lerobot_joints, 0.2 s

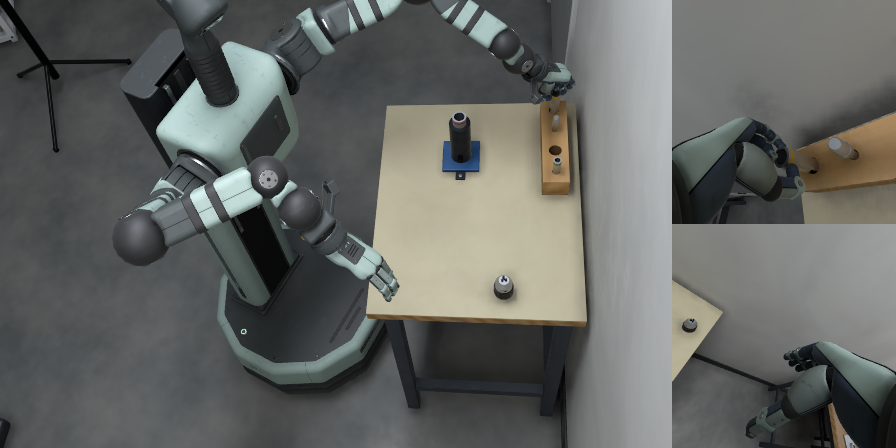R joints 151 39 60 107 71 -14 -24, 497 -200 396, 0 0 -100, 100 0 0, 81, tips 13 -10 103, 18 89 104, 3 90 105, -11 90 102. L joints 117 47 25 74 43 8 -10, 560 524 104, 0 1 -100, -63 -78 -1, 13, tips 14 -21 91, 15 -56 92, 5 -37 63, -9 -34 56. Torso joints 694. Base. Camera 941 -670 1611, -38 37 -84, 85 50 -16
{"right_j1.pos": 151.2, "right_j2.pos": 38.8, "right_j3.pos": 59.8, "right_j4.pos": 107.2, "right_j5.pos": 70.7, "right_j6.pos": -13.5, "right_j7.pos": -24.3, "right_grip.pos": 100, "right_thumb_x.pos": 12.5, "right_thumb_y.pos": -10.3, "right_thumb_z.pos": 103.3, "right_index_x.pos": 17.8, "right_index_y.pos": 89.0, "right_index_z.pos": 104.3, "right_middle_x.pos": 3.3, "right_middle_y.pos": 89.6, "right_middle_z.pos": 105.3, "right_ring_x.pos": -10.5, "right_ring_y.pos": 89.9, "right_ring_z.pos": 102.2, "left_j1.pos": 116.6, "left_j2.pos": 47.1, "left_j3.pos": 24.6, "left_j4.pos": 74.1, "left_j5.pos": 42.8, "left_j6.pos": 8.3, "left_j7.pos": -10.5, "left_grip.pos": 16, "left_thumb_x.pos": 14.0, "left_thumb_y.pos": -21.1, "left_thumb_z.pos": 90.9, "left_index_x.pos": 14.7, "left_index_y.pos": -56.1, "left_index_z.pos": 91.8, "left_middle_x.pos": 5.2, "left_middle_y.pos": -36.6, "left_middle_z.pos": 62.6, "left_ring_x.pos": -8.5, "left_ring_y.pos": -33.6, "left_ring_z.pos": 55.6, "t1.pos": 694.2, "forward.pos": 0.0, "left.pos": 0.0, "turn_left.pos": 0.0}

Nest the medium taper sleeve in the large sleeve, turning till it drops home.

{"right_j1.pos": 151.2, "right_j2.pos": 38.8, "right_j3.pos": 59.8, "right_j4.pos": 107.2, "right_j5.pos": 70.7, "right_j6.pos": -13.5, "right_j7.pos": -24.3, "right_grip.pos": 100, "right_thumb_x.pos": 12.5, "right_thumb_y.pos": -10.3, "right_thumb_z.pos": 103.3, "right_index_x.pos": 17.8, "right_index_y.pos": 89.0, "right_index_z.pos": 104.3, "right_middle_x.pos": 3.3, "right_middle_y.pos": 89.6, "right_middle_z.pos": 105.3, "right_ring_x.pos": -10.6, "right_ring_y.pos": 89.9, "right_ring_z.pos": 102.2, "left_j1.pos": 116.6, "left_j2.pos": 47.1, "left_j3.pos": 24.6, "left_j4.pos": 74.1, "left_j5.pos": 42.8, "left_j6.pos": 8.3, "left_j7.pos": -10.5, "left_grip.pos": 0, "left_thumb_x.pos": 15.0, "left_thumb_y.pos": -28.0, "left_thumb_z.pos": 88.1, "left_index_x.pos": 16.1, "left_index_y.pos": -47.4, "left_index_z.pos": 88.1, "left_middle_x.pos": 5.2, "left_middle_y.pos": -36.6, "left_middle_z.pos": 60.1, "left_ring_x.pos": -8.5, "left_ring_y.pos": -33.6, "left_ring_z.pos": 53.6, "t1.pos": 694.2, "forward.pos": 0.0, "left.pos": 0.0, "turn_left.pos": 0.0}
